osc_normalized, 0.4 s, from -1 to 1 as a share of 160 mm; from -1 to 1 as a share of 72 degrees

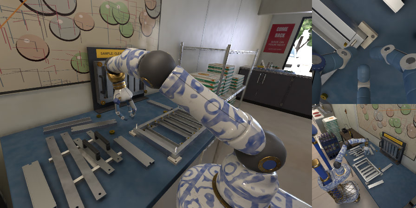R 573 23 961, -23 -16 -96, 96 14 -25, 20, tips 0 -18 147, 16 9 147, -16 9 147. Base. Camera 74 414 1301, 60 -70 -39, -74 -67 7

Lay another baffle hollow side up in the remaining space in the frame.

[0.350, 0.158, 0.001, -0.039, 0.040, 0.518, 0.72, 0.000, 0.000, 0.000, 0.000, 0.000, 0.000, 0.000, 0.000, 0.000, 0.000, 0.000, 0.000]
